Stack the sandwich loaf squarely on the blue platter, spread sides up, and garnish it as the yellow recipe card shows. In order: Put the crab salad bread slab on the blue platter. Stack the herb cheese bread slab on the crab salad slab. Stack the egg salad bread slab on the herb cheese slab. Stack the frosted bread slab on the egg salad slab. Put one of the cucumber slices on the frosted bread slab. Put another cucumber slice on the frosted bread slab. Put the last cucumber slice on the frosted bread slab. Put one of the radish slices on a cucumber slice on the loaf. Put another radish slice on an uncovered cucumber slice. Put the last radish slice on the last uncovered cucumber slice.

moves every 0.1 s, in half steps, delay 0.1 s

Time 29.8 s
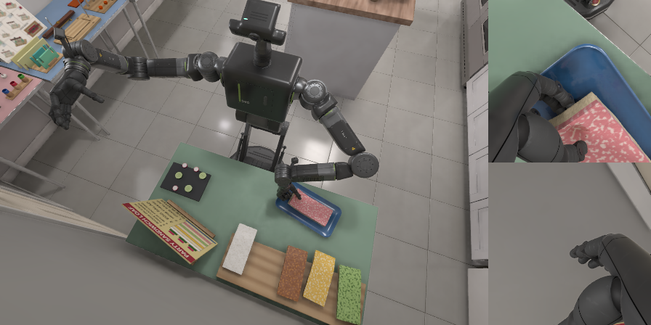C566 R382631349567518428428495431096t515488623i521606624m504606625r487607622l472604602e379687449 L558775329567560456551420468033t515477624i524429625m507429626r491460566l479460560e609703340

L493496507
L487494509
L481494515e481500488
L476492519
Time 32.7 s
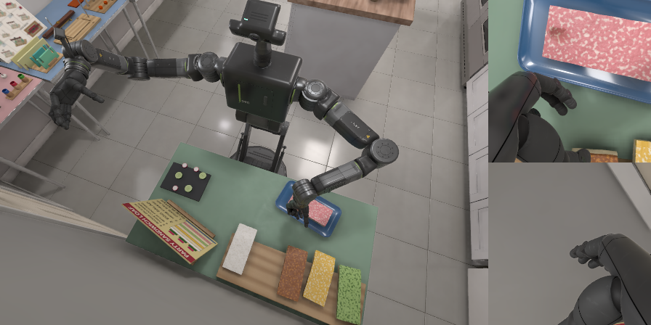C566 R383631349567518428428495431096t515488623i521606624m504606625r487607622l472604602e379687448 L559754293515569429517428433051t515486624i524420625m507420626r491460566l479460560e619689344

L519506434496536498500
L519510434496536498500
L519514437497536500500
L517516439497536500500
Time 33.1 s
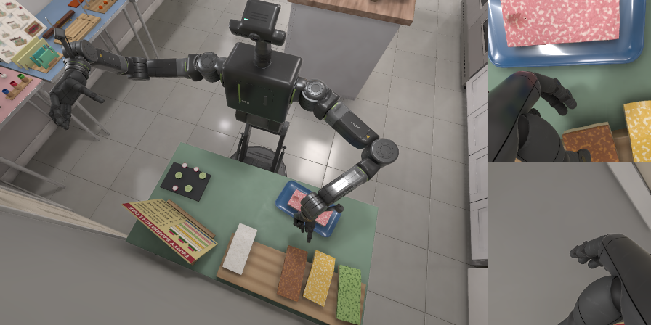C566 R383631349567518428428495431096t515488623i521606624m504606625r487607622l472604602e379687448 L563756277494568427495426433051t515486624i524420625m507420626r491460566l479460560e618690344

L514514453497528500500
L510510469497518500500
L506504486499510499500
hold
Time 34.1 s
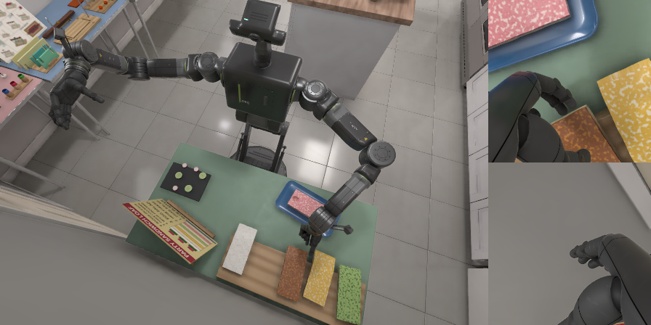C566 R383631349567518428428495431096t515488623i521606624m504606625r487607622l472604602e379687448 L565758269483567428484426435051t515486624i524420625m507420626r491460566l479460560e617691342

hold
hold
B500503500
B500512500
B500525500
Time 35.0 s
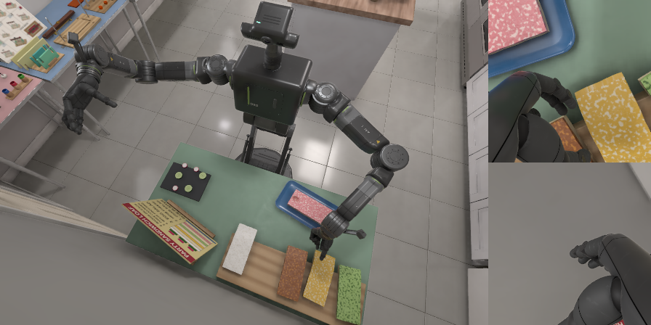C566 R400631342567518428428495431096t515488623i521606624m504606625r487607622l472604602e398687440 L582758263483567428484426435051t515486624i524420625m507420626r491460566l479460560e637691335

B501556500
B500551500
B500543499
B501532499
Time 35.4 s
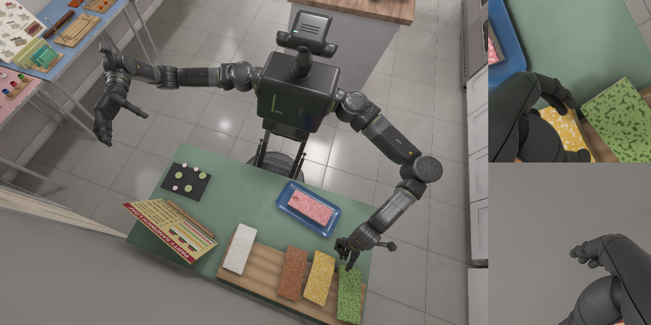C566 R425631333567518428428495431096t515488623i521606624m504606625r487607622l472604602e419687433 L606759253482567428485426435051t515486624i524420625m507420626r491460566l479460560e657691326

B501520500
B500508500
hold
hold
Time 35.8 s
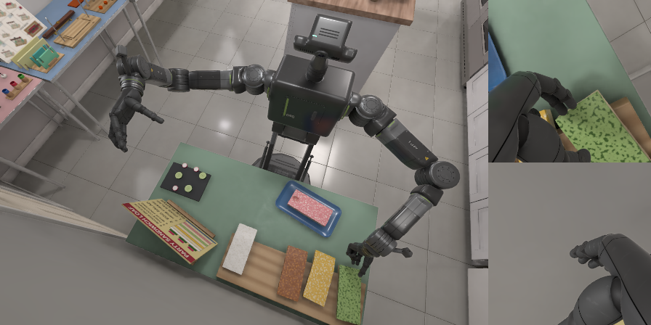C566 R429631331567518428428495431096t515488623i521606624m504606625r487607622l472604602e424687431 L610759251482567428484426435051t515486624i524420625m507420626r491460566l479460560e662691324

hold
hold
hold
hold
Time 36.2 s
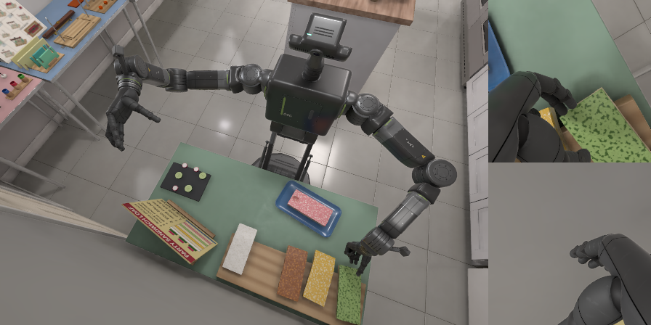C566 R427631332567517428428495431096t515488623i521606624m504606625r487607622l472604602e424687431 L609758252483567428484426435051t515486624i524420625m507420626r491460566l479460560e662691324

hold
hold
L499500501
L500520500
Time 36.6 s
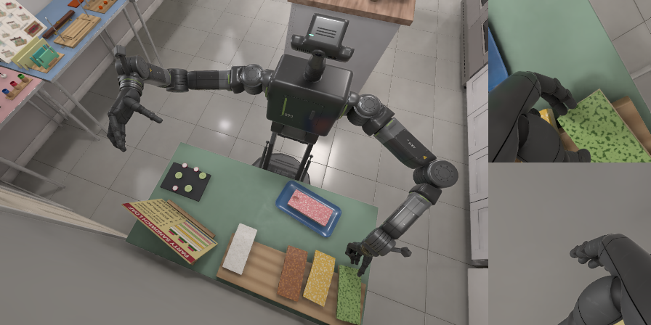C566 R428631331567518428428495431096t515488623i521606624m504606625r487607622l472604602e424687431 L610758251483567428484426435051t515486624i524420625m507420626r491460566l479460560e662691324

L500542500
L499556499
L500562497
L499554496
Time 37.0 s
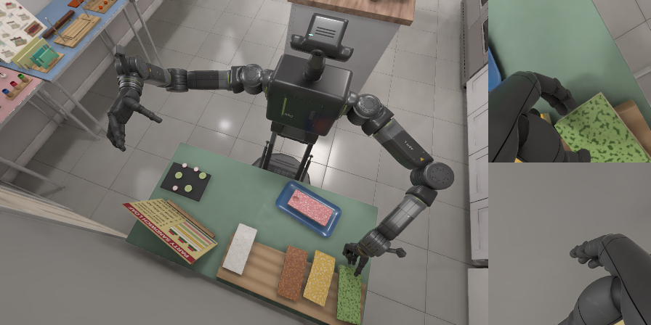C566 R428631331567518428428495431096t515488623i521606624m504606625r487607622l472604602e424687431 L609770251483567428484426435051t515486624i524420625m507420626r491460566l479460560e660696323

L497542494
L498524486
L496510477
L494500476
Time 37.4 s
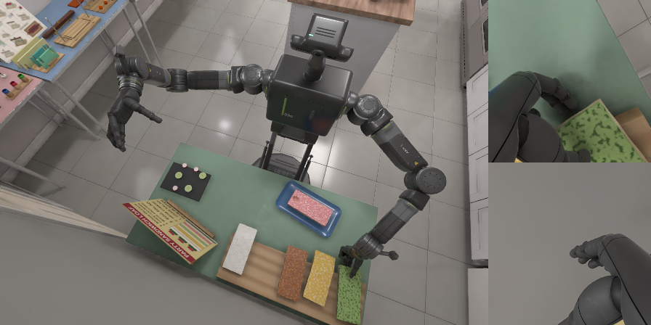C566 R428631331567518428428495431096t515488623i521606624m504606625r487607622l472604602e424687431 L609776248483567428484426435051t515486624i524420625m507420626r491460566l479460560e656699321

L495498480t500496500i500503500m500503500
L499492490t500490500i500508500m500509500
L500488500t500487500i500512500m500513500
L501486504t500489500i500512500m500513500
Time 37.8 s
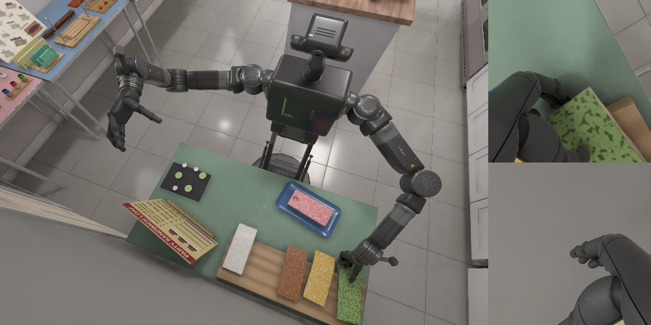C566 R428631331567518428428495431096t515488623i521606624m504606625r487607622l472604602e424687431 L608776245483567428484426435040t515480624i524425625m507426626r491460566l479460560e654699320

L504488504t500490500i500512500
L503490503t500497500i500505500m500506499
L501490504t500496500i500505500m500504499
L501492504t500499499i500502499m500502499
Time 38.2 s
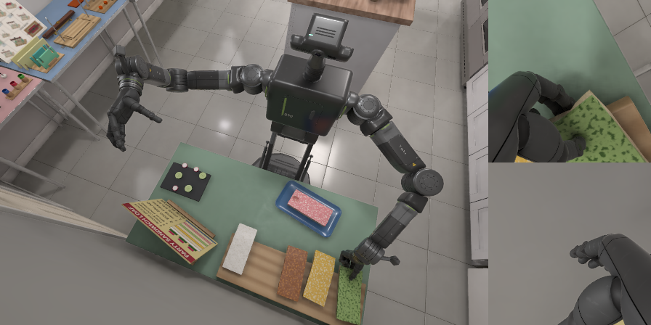C566 R428631331567518428428495431096t515488623i521606624m504606625r487607622l472604602e424687431 L608774245483567428484426435020t515472625i524436626m507437626r491460566l479460560e655698320

L503494503t501494498i499504499m499503499r499500498l500500499
L503494503t501493498i499504499m499504499r500500497l500500497
L501494504r500500497
Lr500500497l500500497
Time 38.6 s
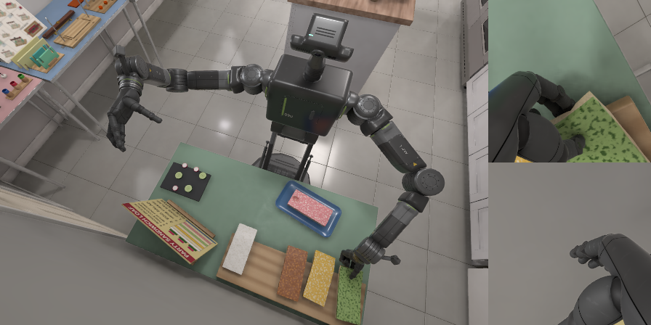C566 R428631331567518428428495431096t515488623i521606624m504606625r487607622l472604602e424687431 L608773246483567428484426435013t515468624i523439625m506440625r490460563l479460557e655698320

L503496503r500500497
L503498503l500500498
L501498504r500499498l500499498
L501498504
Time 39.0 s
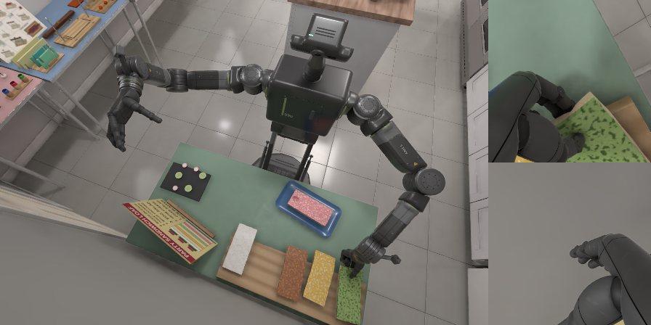C566 R428631331567518428428495431096t515488623i521606624m504606625r487607622l472604602e424687431 L608773246483567428484426435013t516467624i523440625m506440625r490460561l479460555e656698321

hold
L503498503r499499499
hold
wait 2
L501492501
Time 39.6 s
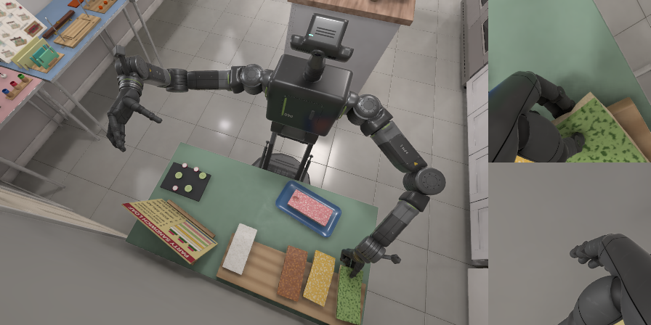C566 R428631331567518428428495431096t515488623i521606624m504606625r487607622l472604602e424687431 L608773246483567428484426435012t516467623i523440625m506440625r490459559l478459554e656698321

L500484500
L499470499
L499458496
L499444493503500500500
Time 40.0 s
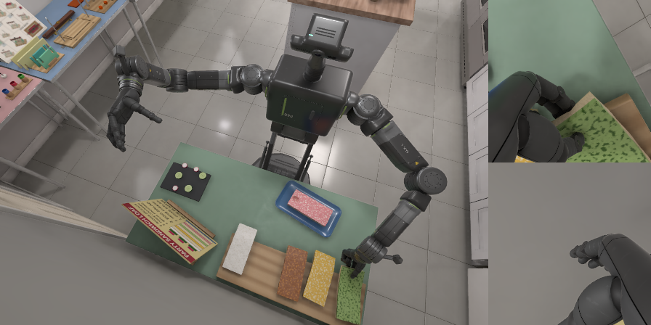C566 R428631331567518428428495431096t515488623i521606624m504606625r487607622l472604602e424687431 L608767246483567428484426435012t516467623i523440625m506440625r490459559l478459554e656696321

L499432490
L498422486501500499500
L497414481501500499500e489466488
L494416481503500500500e485468486
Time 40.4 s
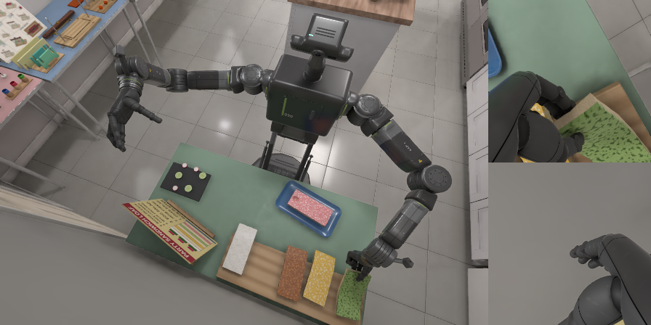C566 R428631331567518428428495431096t515488623i521606624m504606625r487607622l472604602e424687431 L607752242483568429484427434011t516466623i523440625m506440625r490459559l478459554e655690319

L494422481503500500500e482472486
L497434481e482474486
L497444481501500499500i500502500e481478488
L496458487
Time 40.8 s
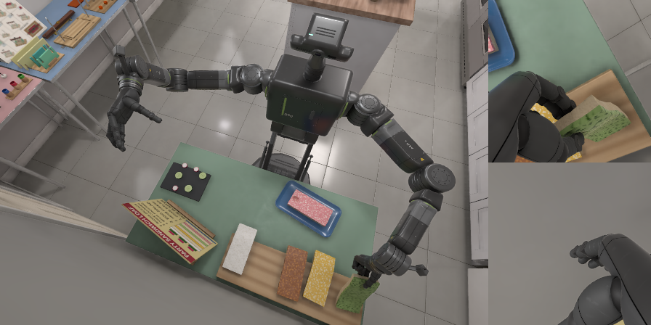C566 R428632331567518428428495431096t515488623i521606624m504606625r487607622l472604602e424687431 L606738238483570431483429432011t516466623i523440625m506440625r490459559l478459554e652685316

L498464489
L499472493500500500500t500497500m500502500
L500476494
L500474497i500502499
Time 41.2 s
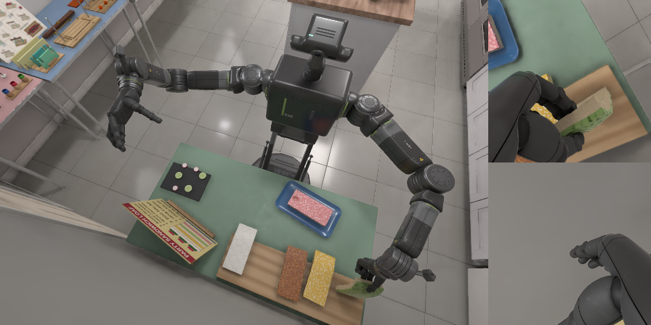C566 R428631331567518428428495431096t515488623i521606624m504606625r487607622l472604602e424687431 L606731236483570431483429432010t516466624i523440625m506441625r490459559l478459554e649682315

L500466497500500500500m500502499
L500462497i500502500
L501462499t499499500r500500501l501501501
L500464500t499500500i500501500m500501500r500500502l501501502
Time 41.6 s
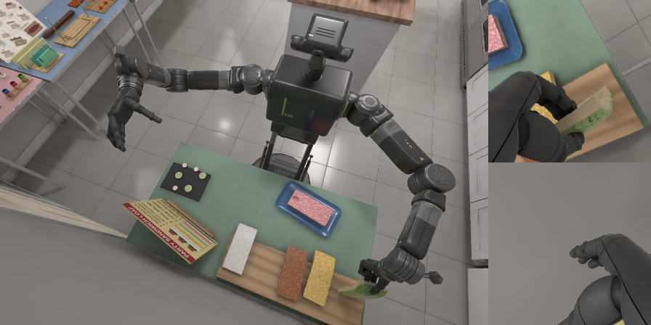C566 R428631331567518428428495431096t515488623i521606624m504606625r487607622l472604602e424687431 L605724235483571431483429432010t516466624i524441625m506441625r490459559l478459554e648680314

L501468501r500500503
L501476501l500500502
L501480501r500500502
Lt500499500l500500502
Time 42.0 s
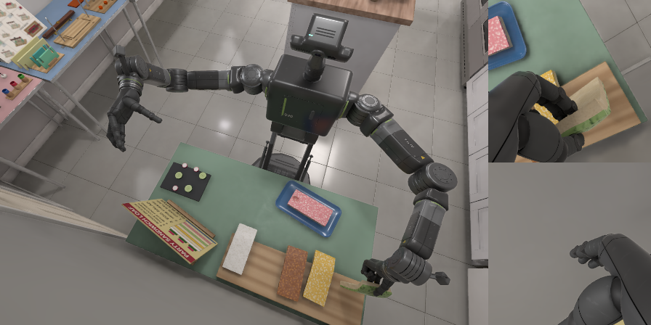C566 R428631331567518428428495431096t515488623i521606624m504606625r487607622l472604602e424687431 L605719235483570431483429432011t515467624i524441625m506441625r490459563l478460557e647678314

Lr500501502
L503498503
Lt500499500
hold
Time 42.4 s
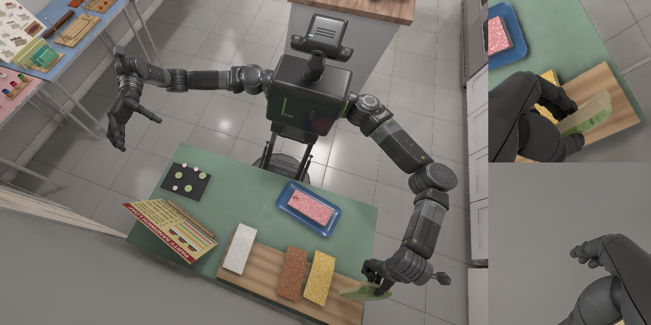C566 R428631331567518428428495431096t515488623i521606624m504606625r487607622l472604602e424687431 L605719235483570431483429432012t515467625i524441625m506441625r490460564l478460558e647678314

hold
Ll501501501 B500499500
B500493500
B500481500
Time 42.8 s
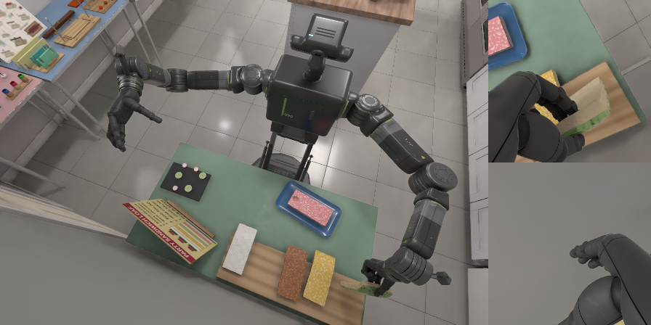C566 R428631331567518428428495431096t515488623i521606624m504606625r487607622l472604602e423687431 L605719235483570431483429432012t515467625i524441625m506441625r490460565l479461559e646678314

B500469500
B500458500
B500451499
B500446499
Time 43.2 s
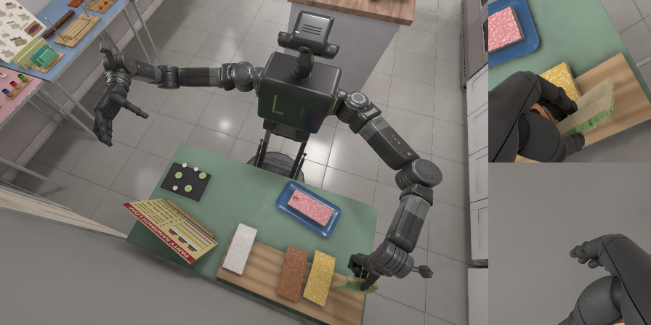C566 R408632339567517428427495431096t515488623i521606624m504606625r487607622l472604602e408687438 L585719242483570431483429432012t515467625i524441625m506441625r490460565l479461559e630677320

B499446500
B499447500
B500453500
B500461499
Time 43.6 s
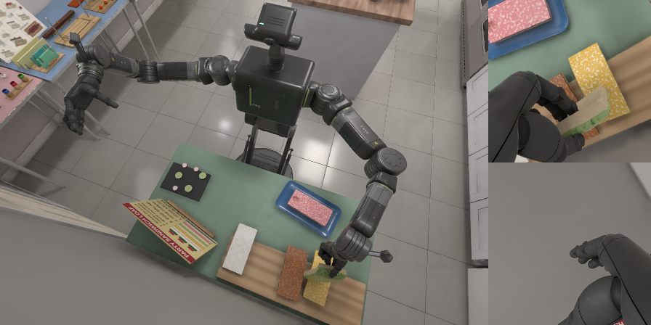C566 R389632347567517428427495431096t515488623i521606624m504606625r487607622l472604602e387687446 L566718250483570431483429432012t515467625i524441625m506441625r490460565l479461559e609678328

B500470500
B500482500
hold
hold
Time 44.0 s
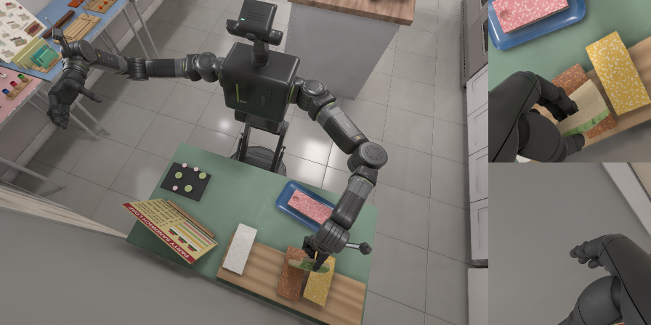C566 R380632350567517428427495431096t515488623i521606624m504606625r487607622l472604602e378687449 L558718253483570431483429432012t515467625i524441625m506441625r490460565l479461559e601678332

hold
hold
hold
hold
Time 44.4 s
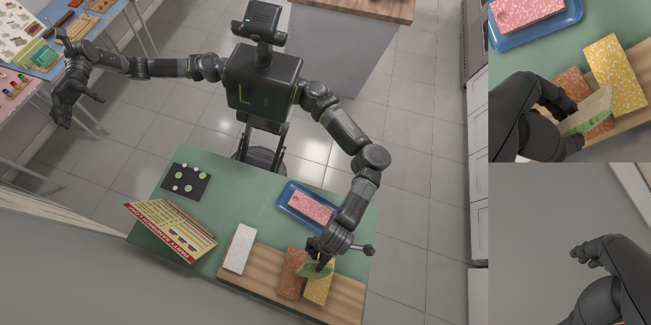C566 R383631349567518428427495431096t515488623i521606624m504606625r487607622l472604602e379687449 L560719252483570431483429432012t515467625i524441625m506441625r490460565l479461559e601678331

hold
hold
hold
hold
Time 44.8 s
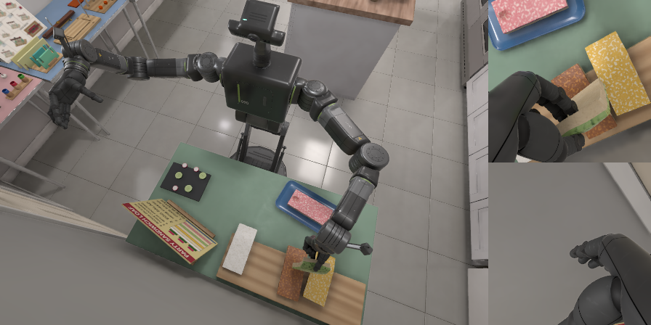C566 R382631349567518428427495431096t515488623i521606624m504606625r487607622l472604602e378687449 L559719253483570431483429432012t515467625i524441625m506441625r490460565l479461559e601678331

L505498506500498500500
L507498510500494500500
L512498519501488501500
L517498525501484501500
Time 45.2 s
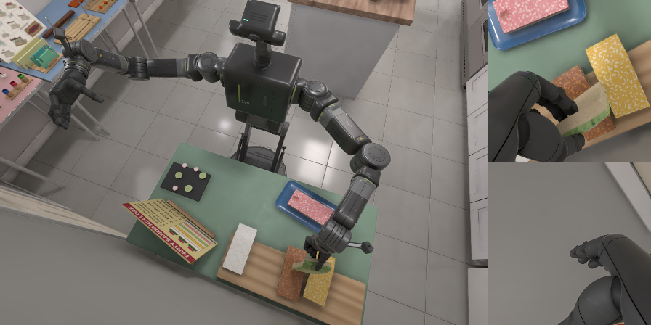C566 R382631349567518428427495431096t515488623i521606624m504606625r487607622l472604602e379687449 L560719254486571431486429431012t515467625i524441625m506441625r490460565l479461559e603678332

L524498532501478501500
L531500540503474500500
L536500546504470502500
L539500549504466502500
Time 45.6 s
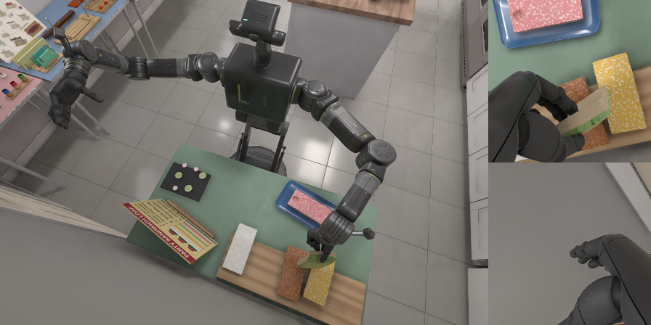C566 R382631349567518428427495431096t515488623i521606624m504606625r487607622l472604602e379687449 L567719262499572431500431428012t515467625i524441625m506441625r490460565l479461559e610678336

L540500553504462502500
L540502553504462502500
L540502553504462502500
L541500555504462502500
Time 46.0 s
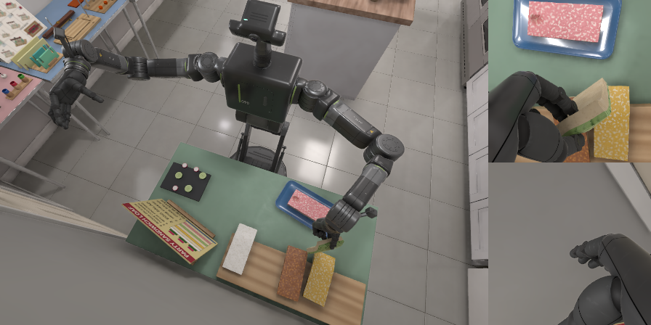C566 R382631349567518428427495431096t515488623i521606624m504606625r487607622l472604602e379687449 L577720275520574436524433430012t515467625i524441625m506441625r490460565l479461559e618679343

L541500552504462502500
L540500550504462502500
L541500552504462502500
L541500552504462502500
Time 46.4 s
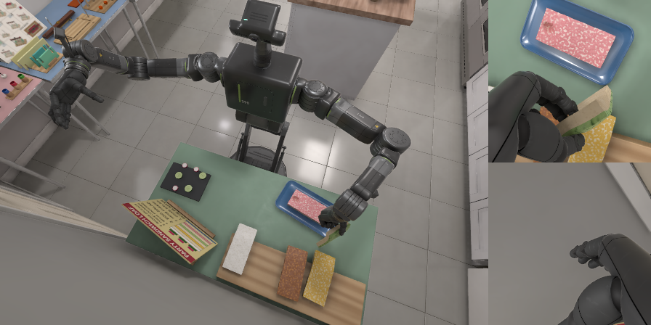C566 R382631349567518428427495431096t515488623i521606624m504606625r487607622l472604602e379687449 L585721285534576444542435437012t515467625i524441625m506441625r490460565l479461559e626680350

L540502550504462502500
L539502549504464502500
L536500543504468502500
L531500537504472502500
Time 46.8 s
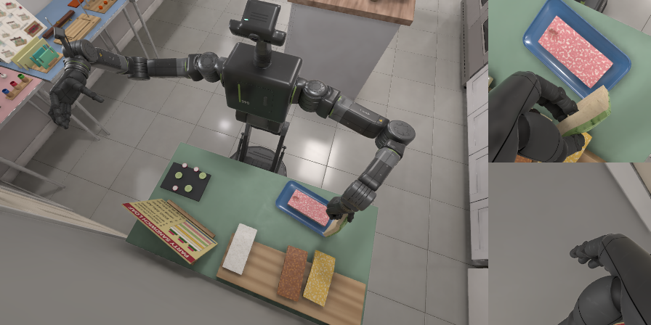C566 R382631349567518428427495431096t515488623i521606624m504606625r487607622l472604602e379687449 L594722296546578457558437448012t515467625i524441625m506441625r490460565l479461559e632681358

L524500530501476501500
L521500524501482501500
L512498516503488500500
L507498510503492500500
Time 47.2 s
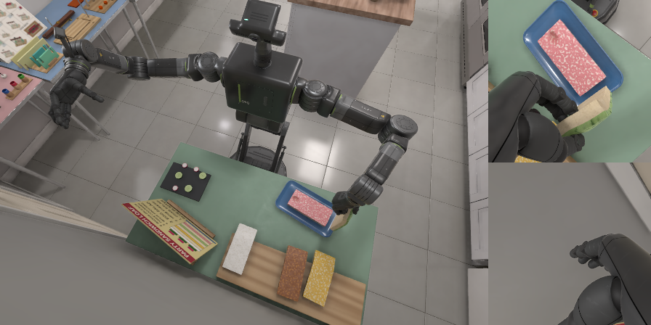C566 R382631350567518428427495431096t515488623i521606624m504606625r487607622l472604602e379687449 L599722301551579466565439456012t515467625i524441625m506441625r490460565l479461559e635681362

hold
L501498501
hold
hold
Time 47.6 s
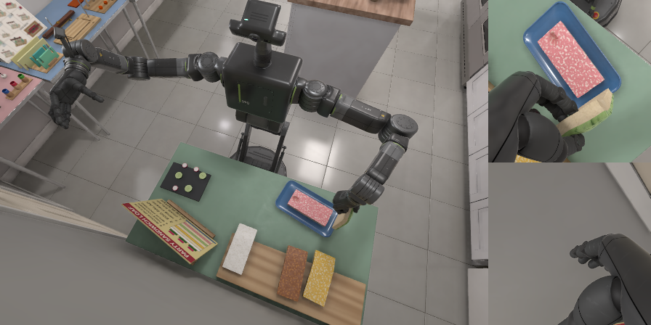C566 R382631349567518428427495431096t515488623i521606624m504606625r487607622l472604602e379687449 L599722302551579467566439457012t515467625i524441625m506441625r490460565l479461559e635681363

hold
hold
hold
hold
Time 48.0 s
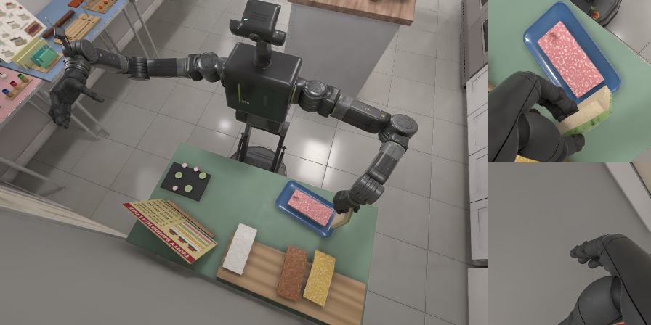C566 R382631349567518428427495431096t515488623i521606624m504606625r487607622l472604602e379687449 L599722302551579467566439457012t515467625i524441625m506441625r490460565l479461559e635681363

hold
hold
hold
L503518503
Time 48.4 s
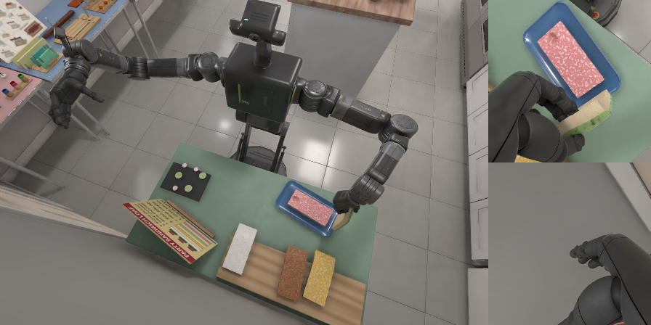C566 R382631349567518428427495431096t515488623i521606624m504606625r487607622l472604602e379687449 L599722302551579467566439457012t515467625i524441625m506441625r490460565l479461559e635681363

L504538504
L505550506
L500550508
L481534517497500500500
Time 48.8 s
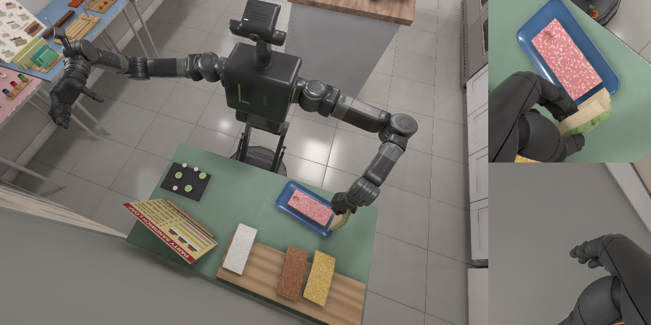C566 R382631349567518428427495431096t515488623i521606624m504606625r487607622l472604602e379687449 L600732303551579467566439457012t515467625i524441625m506441625r490460565l479461559e636682365

L459516529
L444510537499500499500
L434516541499500496500
L431526543497500494500
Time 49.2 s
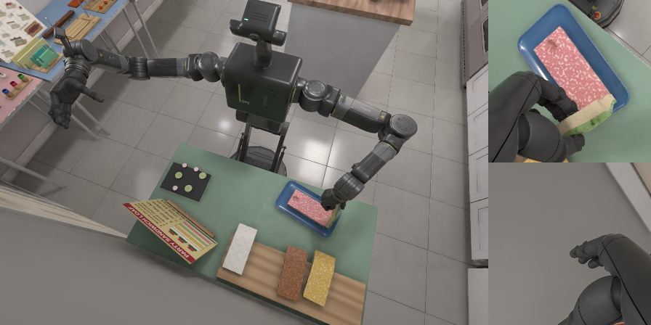C566 R382631350567518428427495431096t515488623i521606624m504606625r487607622l472604602e379687449 L589736310553578466565437458012t515467625i524441625m506441625r490460565l479461559e635683363

L431534543495498494500e479502468
L431542543493498493500e471506459
L436548542495500491500e467508454
L441556539493500490500e459522451
